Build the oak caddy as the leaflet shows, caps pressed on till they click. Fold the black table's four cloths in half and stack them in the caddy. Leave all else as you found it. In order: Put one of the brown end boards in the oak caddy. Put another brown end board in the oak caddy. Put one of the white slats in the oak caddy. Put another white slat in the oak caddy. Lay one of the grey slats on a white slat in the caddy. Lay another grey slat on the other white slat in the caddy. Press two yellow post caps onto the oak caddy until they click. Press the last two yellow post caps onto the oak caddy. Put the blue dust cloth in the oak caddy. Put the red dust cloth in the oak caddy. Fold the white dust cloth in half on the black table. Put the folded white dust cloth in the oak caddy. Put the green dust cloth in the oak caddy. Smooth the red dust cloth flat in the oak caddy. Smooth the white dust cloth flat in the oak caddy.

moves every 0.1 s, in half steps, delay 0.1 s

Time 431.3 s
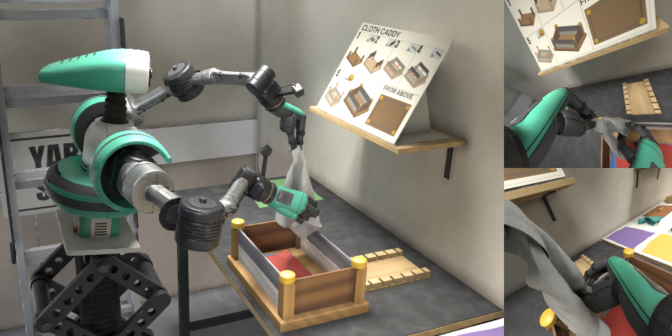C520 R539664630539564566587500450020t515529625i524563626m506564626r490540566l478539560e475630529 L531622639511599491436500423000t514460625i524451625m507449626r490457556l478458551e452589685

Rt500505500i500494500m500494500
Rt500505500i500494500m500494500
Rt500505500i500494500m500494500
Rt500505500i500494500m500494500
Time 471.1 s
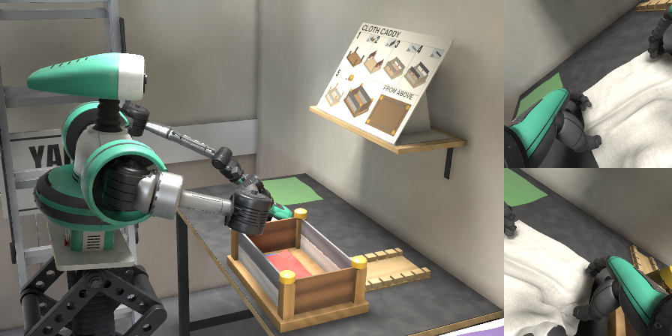C520 R523709679497599512595499531070t515504625i524589625m506590625r490540566l478539560e500646580 L505709726504599488405501469060t515491625i524416626m506415626r490459564l479461558e401634741

Lr500501501l500500501
R500502500
L502500499
hold
hold
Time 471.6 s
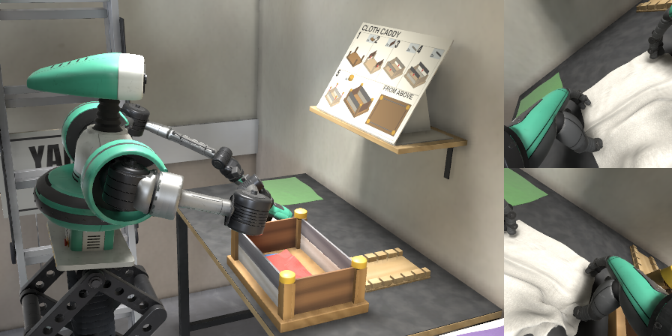C520 R523709679497599512595499531070t515504625i524589625m506590625r490540566l478539560e500646580 L506709726504599488405501469070t515496624i524411625m506411625r490460566l478461559e401634741

R499498498 L500498500m500501500
R499492498t500506500i500494500m500494500 L499492498t500494500i500506500m500506500
R500486500t500511500i500489500m500488500 L499486498t500489500i500511500m500510500
R498480501t500511500i500489500 L498478497499498498500i499505500m500504499r500500499
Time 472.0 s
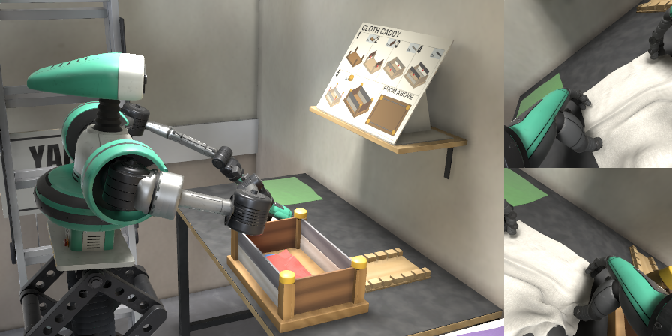C520 R523708679497599512595499531065t515507625i524586625m506587626r490540566l478539560e500646580 L506708726505599488405501469064t515493625i524414625m506414626r490460566l478461559e401634741

R497476502500498500500t500509500i500496500m500496499l500500499 L497472495t499500500i500501500m500501500r500499500
R492474502503498501500t500499500i500499500m500498500l501500500 L496472493498498501500t500498500i500503500m500503500
R490478503503498501500t500499500i500499500 L492476491498496501500t500490499i500507500m500507500r500500499l500500499
R489486504503496501500t501513498i500492499m500492499r500500499l500500499 L489484488497496499500t502474495i499514498m500513497r500500497l500500498
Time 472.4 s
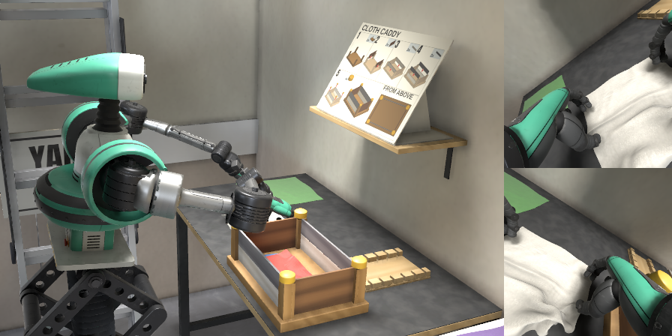C520 R522703679497599513595499532049t515515625i524579625m506579625r490540566l479539559e501644580 L505702725505599487405501468052t515487625i524420626m506420625r490459566l478461559e400632742

R484492504503496501500t500502500i500499500m500499500r500500501l500500501 L486492487497496499500t500499500i500501500m500501500r500500501l501500500
R481496506503496501500l500500501 L480496484497496499500t500508501
R474498507504494503500r500500501l500500501 L473496481495494498500t499514502l500500501
R470498508504494503500i500501500 L469496481495494498500l500500501
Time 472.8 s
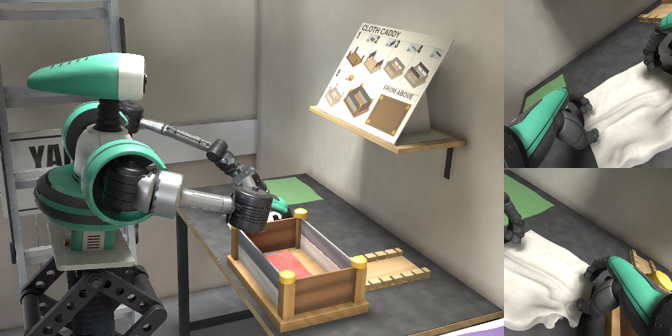C520 R518701681496599515594499535044t515517624i524577625m506577625r490540566l479539560e501643579 L501700721506599486407501464043t515481624i524423625m506423625r490460566l479461559e396632742

R470498508504494503500 L468498479496496500500i500499500m500499500
R470498508 L469500478496496500500
R475500505501496502500 L472502479
R477508504501498502500 L476508481
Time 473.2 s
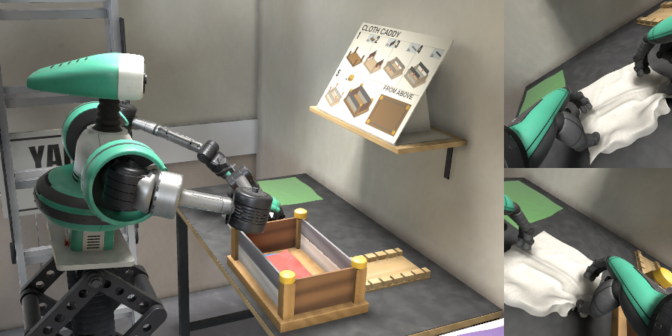C520 R511701682493598517592500538046t515516625i524577625m506577625r490540566l478539560e501644579 L495700717508598483408500461048t515485624i524422625m506422625r490459566l479461560e390632743

R481518504 L481516486
R488524502 L487524489
R493528499 L494528494e504502500
R496528497 L496526497e509498500
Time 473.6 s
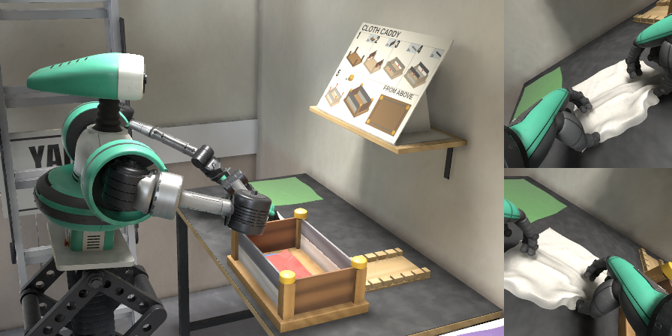C520 R508705683493598517592500539046t515516625i524577625m506577625r490540566l478539560e500646580 L491704714508598482408500461048t515485624i524422625m506422625r490459566l479461560e388633743

R499522498 L499522498e504504500
R500514500 L499516498
R500510500 L498510501
hold
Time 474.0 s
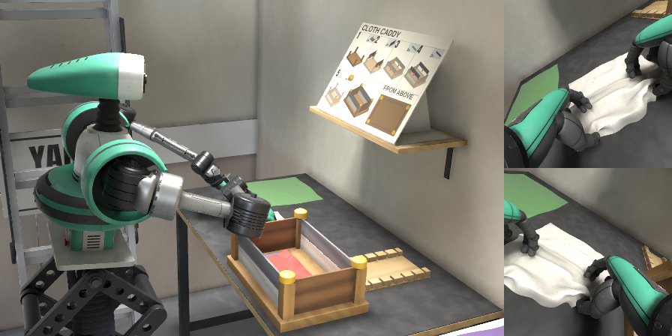C520 R508710683493598517592500539046t515516625i524577625m506577625r490540566l478539560e500648580 L491709714508598482408500461048t515485624i524422625m506422625r490459566l479461560e389633742

L500502500
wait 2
R500500500
L500500500
R498502501 L500502500
hold
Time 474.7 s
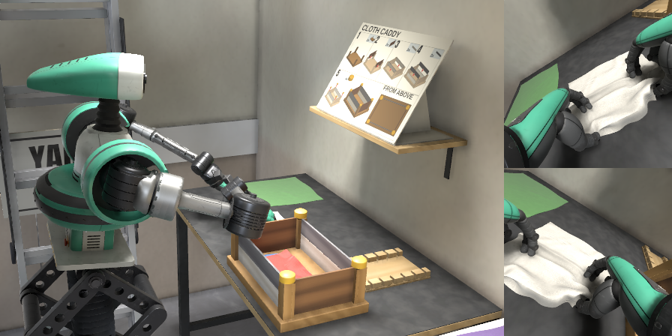C520 R508710683493598517592500539046t515516625i524577625m506577625r490540566l478539560e499648580 L491709714508598482408500461048t515485624i524422625m506422625r490459566l479461560e389634742

R500502500 L499504498
hold
L502504499
R500502500
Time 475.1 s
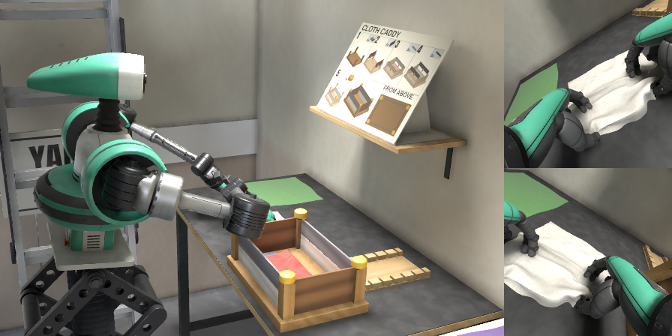C520 R508711683493598517592500539046t515516625i524577625m506577625r490540566l478539560e499649580 L491710714507598482408500461048t515485624i524422625m506422625r490459566l479461560e390634742

L499504498
hold
Lm500499501
Lm500499501
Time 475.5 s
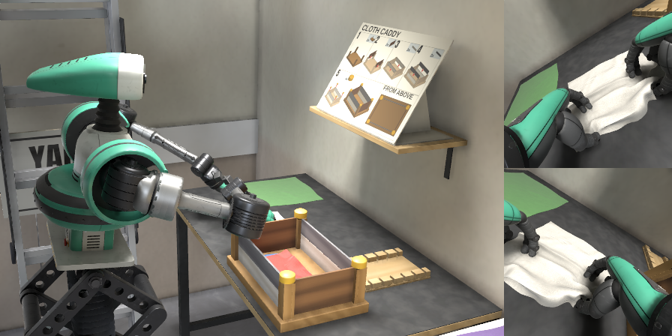C520 R508711683493598517592500539046t515516625i524577625m506577625r490540566l478539560e499649580 L491710714508598483408501461048t515485624i524422625m506422625r490459566l479461560e390634742

hold
Rm501501500 Lm500498501
R500502500 L500504500497500504500
R500504500499498503500 L502504499497500506500
R501504502498498505500 L502506499497500506500
L500506500497502506500
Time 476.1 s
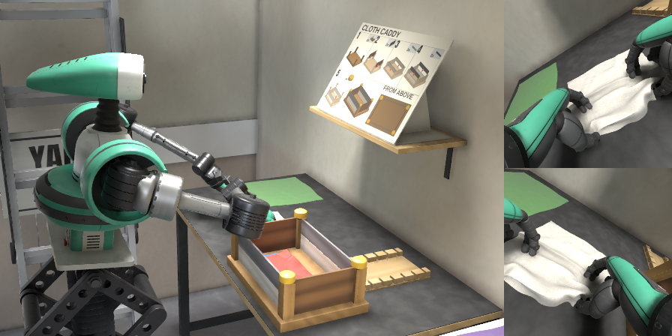C520 R508711683492598517592501540046t515516625i524577625m507577625r490540566l478539560e499649580 L491710714506598482408498461048t515485624i524422625m506422625r490459566l479461560e390634742

Rm500501501
L499506498
Rm500501502 Lm500497502
hold
Rm500501502
Lm501496502
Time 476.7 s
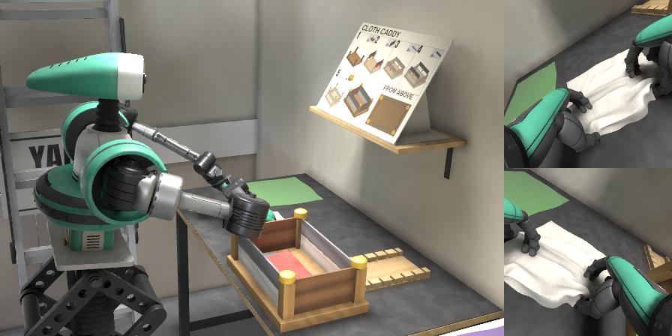C520 R508711683491598517592502539046t515516625i524577625m506577625r490540566l478539560e499648580 L491710714504598481408497462048t515485624i524422625m506422625r490459566l479461560e391634742

hold
Rm500502501
R498506501t500498500i500502500m500505501 Lt500502500i500497500m501493501
R496506500t500492500i500508500m500512501 L496506497t500508500i500492500m501486501
R495504498t500487500i500513500m500519500 L494506497t500513500i500487500m501478500
R495504498t500483500i500517500m500527499 L494506497t500517500i500484500m501471499
R496504497t500482500i500517500m500532498 L495506498t500518499i500486500m501466496
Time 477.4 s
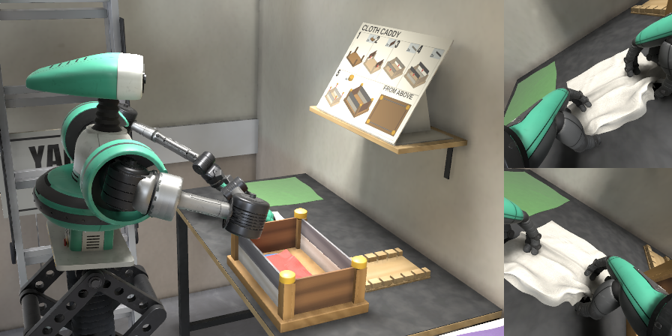C520 R507711683491598517592502540059t515509625i524585626m506583625r490540566l478539560e499649580 L490710713504598481408497462062t515492624i524414626m507416625r490459566l479461560e390634742

R497506499t500484498i500515499m499533495 L495506498t500515499i500486499m500467495
R497506499m499525495 L496506497m500476495
R495502498i500504499 L496502497i500495499m499489497
R494500497m500497501 L495500498m499502501
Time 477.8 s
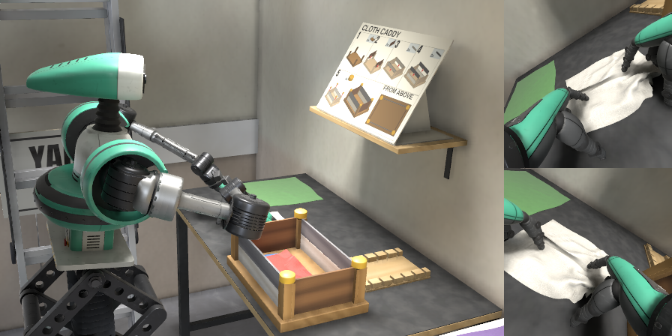C520 R506711682491598517592502540096t515489623i524605625m506620622r490540566l478539560e499649580 L489711713504598481408496462096t515511623i524396625m507378621r490459566l479461560e390634742

R492500498m501486504 L494502497m499512504
R492502498m501484504 L494504497m499516505
R493504499m500486504 L491506496m500518505
R492506498m500488503 L491506496m500518504
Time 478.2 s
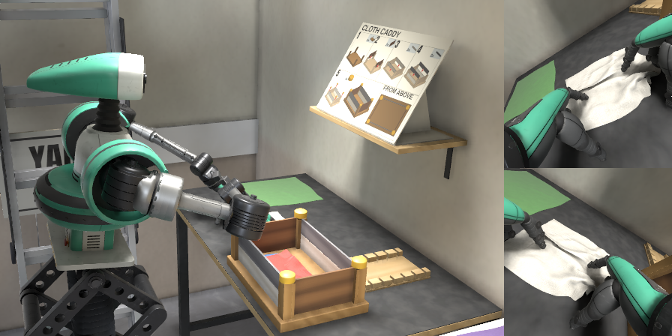C520 R504711682491598517592502540096t515488623i524606624m506615623r490540566l478539560e499649580 L488711712504598481408496462096t515512623i524394624m507380622r490459566l479461560e389634742

R491506496m500487503 L490506494m499519504
R491506496m500486503 L488508495m499519503
R489506497m499485503 L488508495m499518503
R489506497m499485503 L488508495m499517503
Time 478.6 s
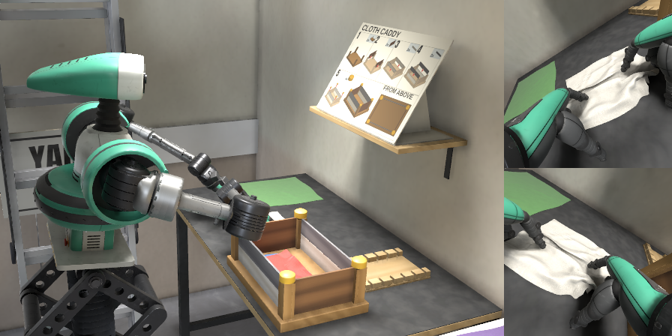C520 R504711681492598517592501540096t515488623i524606624m507612624r490540566l478539560e499649579 L487710712505598481408498462096t515512623i524394624m507389624r490459566l479461560e388634742

R489508497m499485503 L488508495m498516503
R488508495m499485503 L488508495
R488506495 L488508495
R488508495m498485502 L486510496
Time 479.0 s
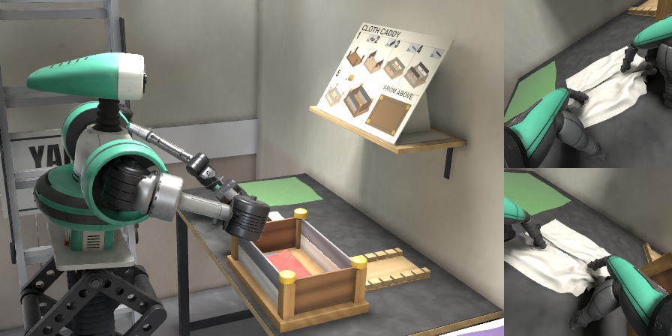C520 R502711681492598518592500540096t515488623i524606624m507609625r490540566l478539560e499649579 L486710711506598481408498462096t515512623i524394624m507394625r490459566l479461560e386634742

R491508496 L489508497
Rm498486502
hold
Lm499511502
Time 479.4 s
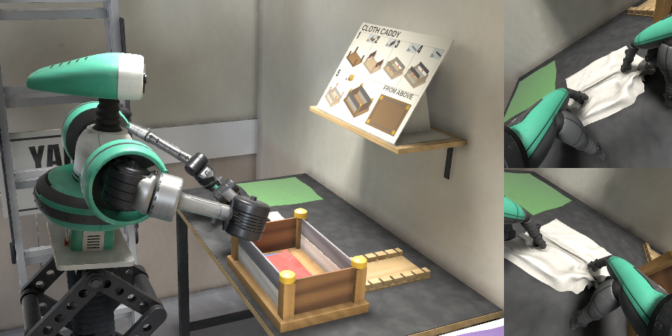C520 R501711680492598518592500540096t515488623i524606624m507606625r490540566l478539560e499649579 L485710711505598481408498462096t515512623i524394624m506396626r490459566l479461560e386634742

R496508497 Lm499510502
hold
R496506497 L495508498m499509501
R497494495 L494496501
R499482494 L495484503m499508501
R500482496m499494500 L497484504
Rm501507499 Lm500493499
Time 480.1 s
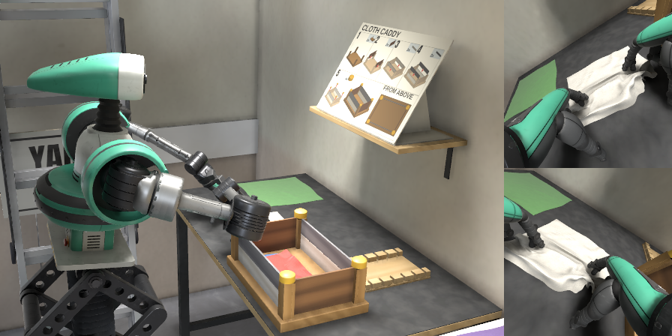C520 R501709680491598517592502540096t515488623i524606624m505595627r490540566l478539560e500648578 L484708711504598481408496462096t515512623i524394624m506403627r490459566l479461560e385633742

Rm501511498 L500498500m501491499
Rm501511499 Lm501492499
hold
hold
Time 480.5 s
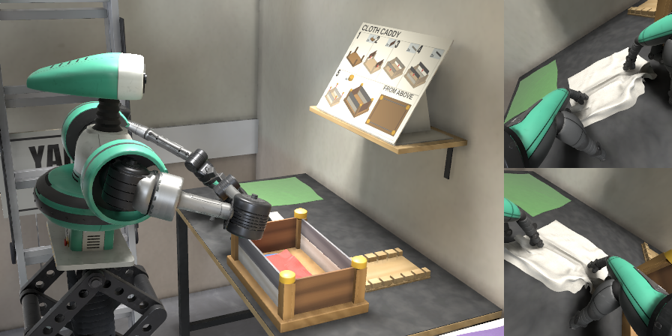C520 R501708679490598517592502540096t515488623i524606624m506604626r490540566l478539560e500648578 L484707711503598481408496462096t515512623i524394624m506395626r490459566l479461560e384633742

R500492500t500508502i500497501m500498500 L501490502t500498501i500503501m500502500
R499484498501500497500t500514501i500492501m500492499 L502480503502498499500t500492501i500508501m500508499
R499476498t500516501i500489501m500489500 L506474506503498496500t500488501i500511501m500511500
R497474499t500512500i500488500m500489500 L511472508t500487501i500512500m500511500
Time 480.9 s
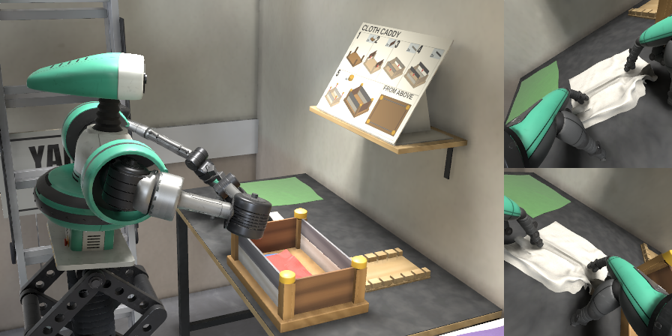C520 R501706679491598517592502540093t515495624i524602625m506603626r490540566l478539560e500647578 L485705712504598481408496461096t515510624i524398625m506397625r490459566l479461560e384632742

R498476501t500511500i500489500m500488500 L525474511501500497500i500511499m500512500
R500480500499502498500t500513500i500489500m500488500 L537476516i500511500m500512500
R501484502t500513500i500489500m500488500 L544480521502500499500t500497498i500512500m500512500
R501486502t500511500i500489500m500488500 L549484523t500492499i500512500m500512500
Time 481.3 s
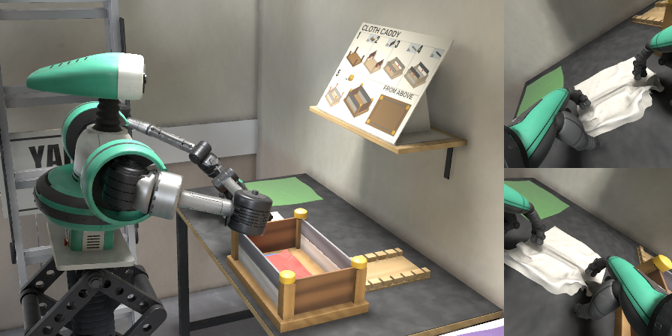C520 R501701679492598517592501539061t515511624i524587626m506588625r490540566l478539560e501645578 L489700715506598482408498461068t515496625i524413625m506413625r490459566l479461560e386631743

R501488502t500509500i500488500m500488500 L551490522503498498500t500490500i500505500m500505500
R502492503497500499500t500508500i500488500m500488500 L551494522504500500500t500489500i500505500m500505500
R501494506t500509500i500487500m500488500 L553498521t500497500i500502500r500500499e550494495
R501496506496500497500t500510500i500487500m500487500 L554502523503500501500t501486498i499510499m500510498r500500498l500500498e549498493
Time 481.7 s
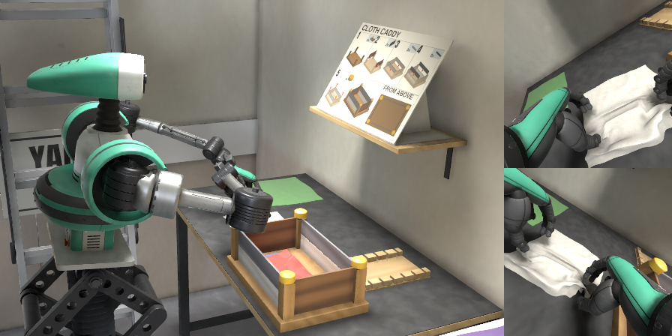C520 R501699680493598516592500539034t515523625i524572626m506573626r490540566l478539560e501644579 L500697720506599484408499461049t515487625i524423625m506423625r490459566l479461560e395632742

R499498507495500498500t500510500m500488500 L556506522505498502500t500498500i500501500m500501500r500501500l500501500e551504490
R499498507495500498500t500503500i500493500m500494500 L555510520508498502500t500494500i500502500m500503500e557504487
R500498509494500497500t500504500m500496500 L552510519508500502500t499502501i501496501m500497501r500500501l500500501
R499500510494500497500t500505498i499496498m500497498r500500499l501500499 L545514516508500502500i500498500m500498500
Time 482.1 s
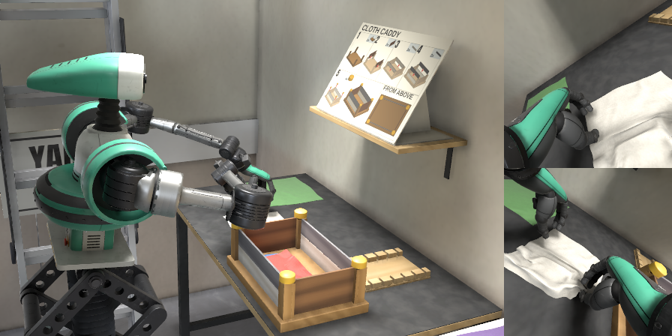C520 R501698681494599513592501539010t515534625i524559626m506559626r490540566l478539560e501643582 L513698724504599487408499460037t515480624i523428625m506427625r490460566l479461559e407632740

R499498510494500497500t500502500i500499500m500499500l501500500 L534518511507500501500i500498500
R499500507494500497500t500501500 L522524506507500501500t500501500
R498500505494498497500 L511530503505500502500
R499502503495500498500 L504532500505500502500
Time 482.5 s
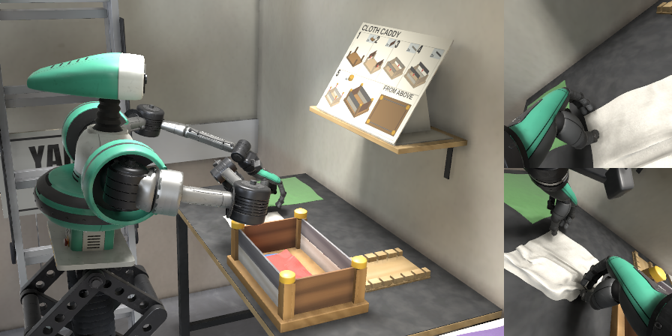C520 R501698683496600508592500539006t515536624i524557626m506557625r490540566l479539560e500642586 L520703727503600492408499461040t515480625i524426625m506426625r490460566l479461560e415634737

R499502503497500499500 L502528499
L502518499503500501500
L500508500
hold
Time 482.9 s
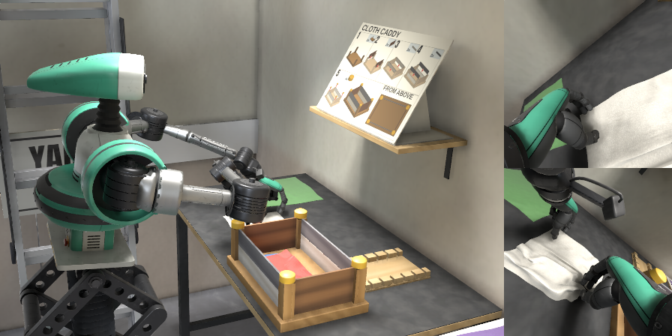C520 R501699684497600505592500539006t515536624i524557626m506558626r490540566l479539560e500642588 L521709727501600495408499461040t515481625i524426625m506426625r490460566l479461560e418636736

hold
hold
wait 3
R498504501 L499498498
R497508499497500499500 L496498497
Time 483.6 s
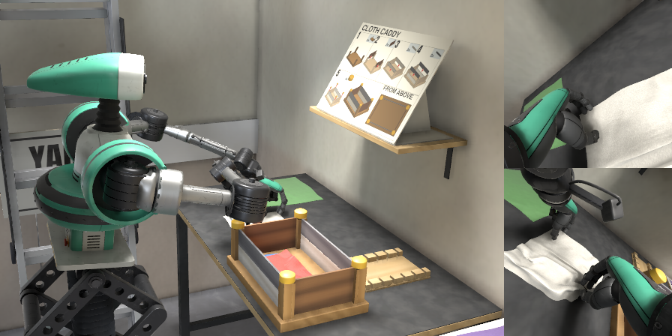C520 R501699684497600505592500539006t515536624i524557626m506558626r490540566l479539560e500642588 L521709727501600495408499461040t515481625i524426625m506426625r490460566l479461560e418636736

R496514497 L496496497
R498518497 L494496497
R499524498 L493496495501500497500
R499524498 L494498497
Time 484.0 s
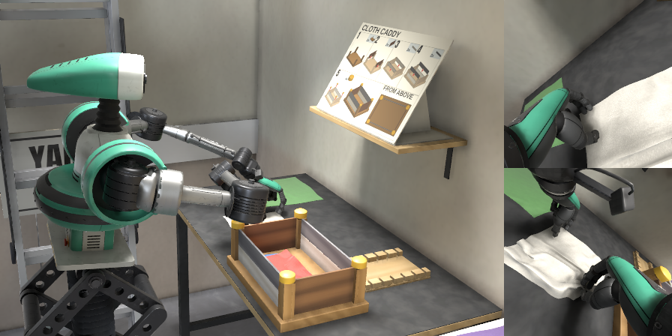C520 R501702683498600504592501539006t515536624i524557626m506558626r490540566l479539560e499643588 L520708727502600495408500460040t515481625i524426625m506426625r490460566l479461560e417636736

R497524499 L494500497
R497526499 L493502499
R499524498 L495504498
R499518498 L496504497
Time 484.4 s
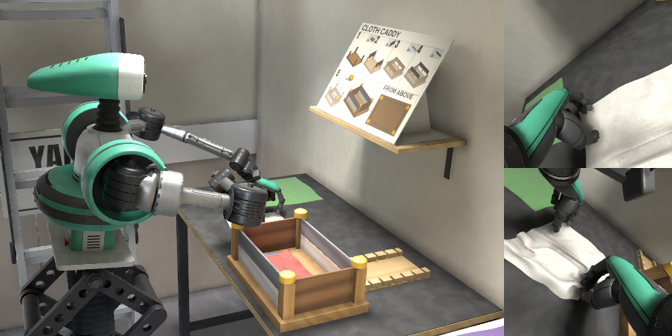C520 R500708683497600504592501539006t515536624i524557626m506557626r490540566l479539560e498645589 L519708726503600495408501460040t515481625i524426625m506426625r490460566l479461560e415636737

R499512498
R500506500 L497500499
R500502500
L500500500
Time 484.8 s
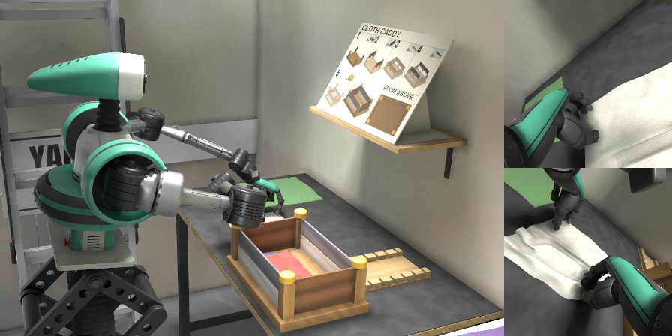C520 R501710683498600504592501539006t515536624i524557626m506557625r490540566l479539560e498646589 L518709726503600495408501460040t515481625i524426625m506426625r490460566l479461560e415636737

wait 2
Rm501501499
R500502500 L499502498
hold
R500502500 L500504500
Ri500500499m500501501 L500504500
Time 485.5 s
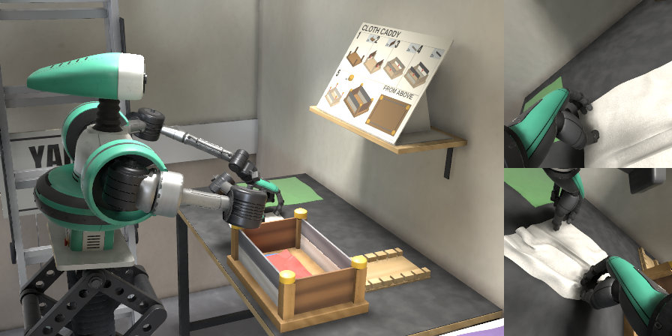C520 R501711683498600504592501539006t515536624i524557626m507557624r490540566l479539560e498646589 L518709726503600495408500460040t515481625i524426625m506426625r490460566l479461560e415636737

R500502500 L500504500
Ri500501499 L500504500
Ri500501500 L500504500
R497504499m500501502 L500506500
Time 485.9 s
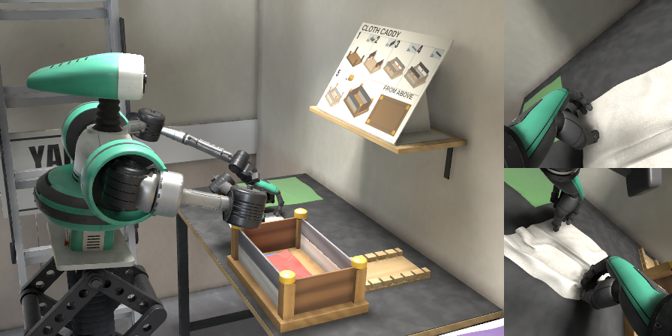C520 R501711683498600504592501539006t515536624i524557625m507557624r490540566l479539560e498646589 L518710726503600495408501460040t515481625i524426625m506426625r490460566l479461560e415637737

hold
R495504496500500500500
R493504492m499501501
R490506490 Lt501499500
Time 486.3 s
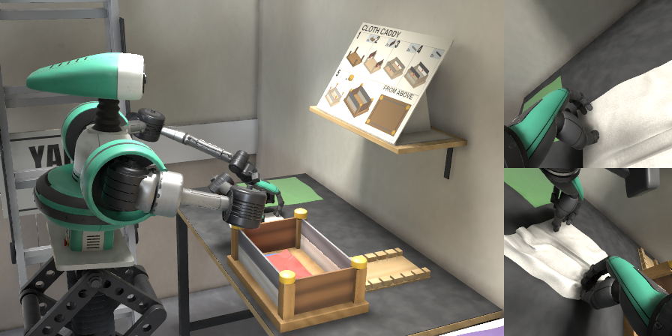C520 R500711683498600504592500539006t515536624i524558625m507558626r490540566l479539560e498646588 L518710726503600495408501460040t514481625i524426625m506426625r490460566l479461560e415637737

R489506485
R488506484 L500504500m500499501
R488506484m500498500
R487506484m500497500
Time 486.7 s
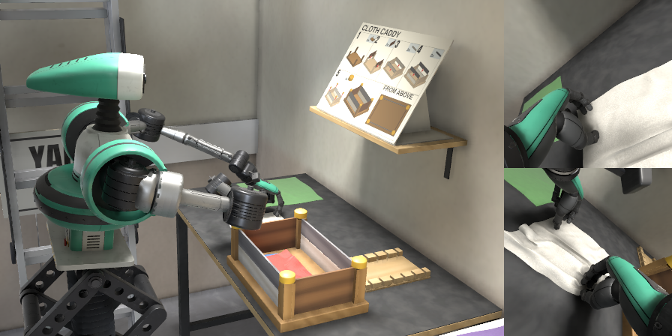C520 R498710681498600505592500539007t515536624i524558625m506560626r490540566l479539560e499646587 L518710726503600495408500460040t515481625i524426625m506426625r490460566l479461560e415637737

R487506484m500496499
R486506483m500495499
R487506484i500499500m500496499 Lt502498499
R488502486
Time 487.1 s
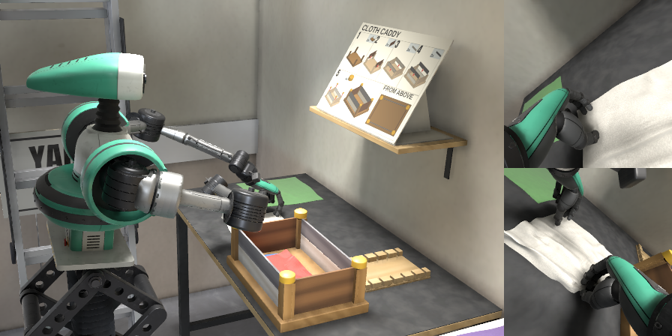C520 R495711678498600505592500539006t515536624i524559625m506557626r490540566l479539560e499647585 L519710726503600495408501460040t515481625i524426625m506426625r490460566l479461560e415637737

R487504484m500501500
R487504484i499496500 Lt500501500
R487504484i499496499 Lt499501501m500498501
R487506484i499494499m500501500
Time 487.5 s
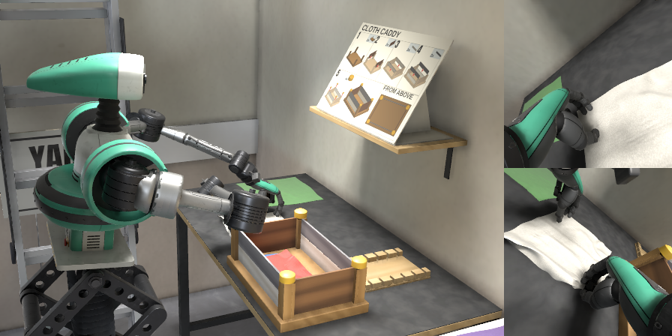C520 R493711675498600505592500539007t515536624i525561626m506556626r490540566l479539560e499647583 L519710726503600496408501460038t516480624i524426625m506426625r490460566l479461560e415637737

R487506484i498493498 L499506498
R487506484i498493498 Lt499501500m500497501
R487506484i498492497 L498506501
R487506484i498492497 Lm501497501
